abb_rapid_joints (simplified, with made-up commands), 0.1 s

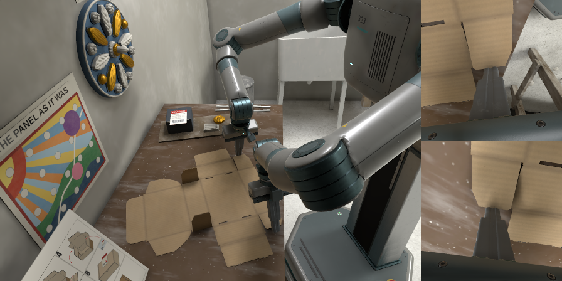R joints 67 38 -106 116 58 -88 -4, 451 -238 28, -1 -27 -96, 100 -1 0, 0. L joints 81 20 -124 111 69 -75 9, 456 145 28, 0 28 -96, -100 1 0, 0. Torso joints 826. Base. Camera 709 668 820, -13 -78 -61, -97 24 -10
T_ROB_R: MoveAbsJ [67.5,38.2,-106.2,116.0,58.5,-88.3,-3.9], v10, fine, tool0;
T_ROB_R: g_MoveTo 0.0;
T_ROB_L: MoveAbsJ [81.4,19.6,-124.5,111.1,69.0,-75.1,9.2], v10, fine, tool0;
T_ROB_L: g_MoveTo 0.0;
Set_torso [825.8];
Set_base [0.0,0.0,0.0];

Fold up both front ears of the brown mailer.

T_ROB_R: MoveAbsJ [68.7,32.0,-107.1,114.7,60.7,-96.5,0.6], v300, fine, tool0;
T_ROB_L: MoveAbsJ [82.3,13.5,-124.4,108.6,73.6,-81.5,11.3], v300, fine, tool0;
T_ROB_L: g_MoveTo 0.2;
Set_base [0.2,0.0,0.0];
